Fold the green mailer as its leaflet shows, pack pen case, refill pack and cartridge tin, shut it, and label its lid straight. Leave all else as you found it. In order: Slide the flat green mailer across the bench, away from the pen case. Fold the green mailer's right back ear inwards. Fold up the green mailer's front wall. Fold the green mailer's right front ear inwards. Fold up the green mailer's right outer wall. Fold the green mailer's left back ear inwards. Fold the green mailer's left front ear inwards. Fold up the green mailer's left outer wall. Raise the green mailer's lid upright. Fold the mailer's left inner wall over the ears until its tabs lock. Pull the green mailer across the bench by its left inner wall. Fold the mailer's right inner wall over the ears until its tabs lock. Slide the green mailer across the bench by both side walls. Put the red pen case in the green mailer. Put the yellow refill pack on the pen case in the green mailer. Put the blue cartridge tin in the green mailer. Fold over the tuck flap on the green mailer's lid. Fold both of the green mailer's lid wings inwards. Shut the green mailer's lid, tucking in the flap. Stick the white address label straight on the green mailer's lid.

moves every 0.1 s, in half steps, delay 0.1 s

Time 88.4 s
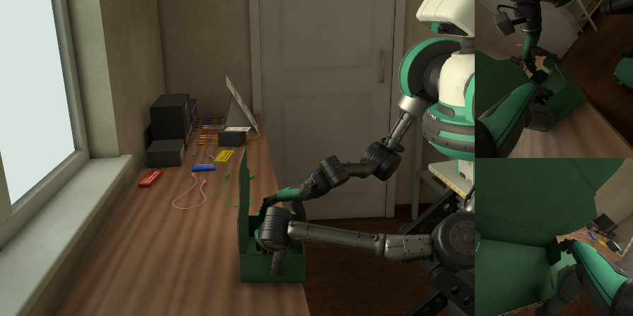C517 R524637540484598510422481560096t515476616i521618616m505619618r488620614l472616594e602610587 L513641490485597521484518403036t515456623i521403626m504408625r488409622l472407608e593599436

Ri499478508 L498500496526506496500t501491497i499503501m500504500r500501500
L498500496526504496500t501491497i499503501m500505500r500501500
L496500496524504498500t501490497i500504501m500505500
Rt501499500i500478507 L496500498520504498500t501490496m500505500
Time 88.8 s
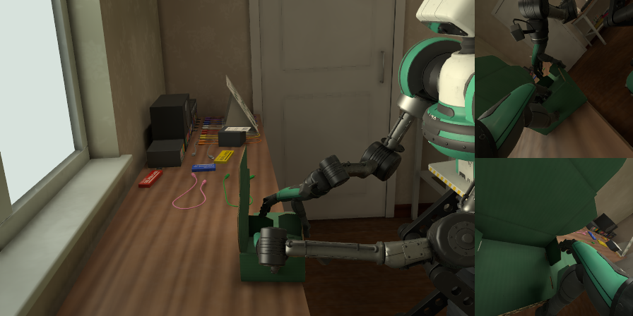C517 R524637540484598510422481560096t515476616i521618617m504619618r488620614l472616594e602610587 L513641490489591539481537409033t515454623i521405627m504408625r488410622l472407608e592600438

L498500500512502498500
L498500502500500500500
L500500504486498502500t501492497l500501500
L500500506476496502500
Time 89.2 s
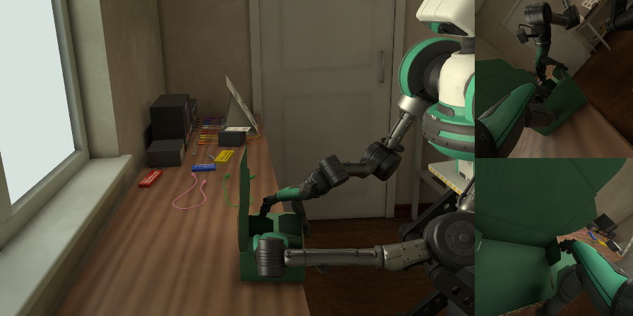C517 R524637540485598510422481560096t514475616i521618617m505619618r488620614l472616594e602610587 L513640490490589544480542411031t515453623i521406627m504409625r488410622l472407608e591600439

Rt502500500 L500502508474496502500
L500502508474496502500i500501500
L500502508474494504500t501489496i500501500r500501500
Ri499479506 L498502508478496504500t501488495i500502500l500500501
